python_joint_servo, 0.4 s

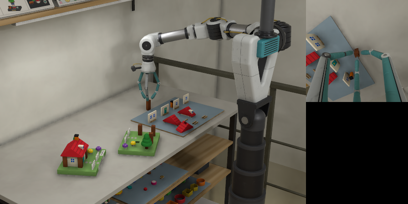R joints 86 18 -104 49 -84 75 -94, 683 -93 73, 0 0 -100, 56 -83 0, 31, tips 0 -22 199, 19 11 200, -19 11 199. Torso joints 404. Base. Camera -922 1676 1001, 62 -69 -37, -75 -66 0
arm.servo_j([1.498, 0.319, -1.807, 0.850, -1.465, 1.317, -1.635])
arm.gripper.move(0.031)
arm.move_thumb(0.000, -0.022, 0.199)
arm.move_index(0.019, 0.011, 0.200)
arm.move_middle(-0.019, 0.011, 0.199)
torso.move(0.404)
base.move(0.000, 0.000, 0.000)

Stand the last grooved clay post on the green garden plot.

arm.servo_j([1.485, 0.316, -1.808, 0.842, -1.468, 1.306, -1.656])
arm.move_index(0.020, 0.010, 0.199)
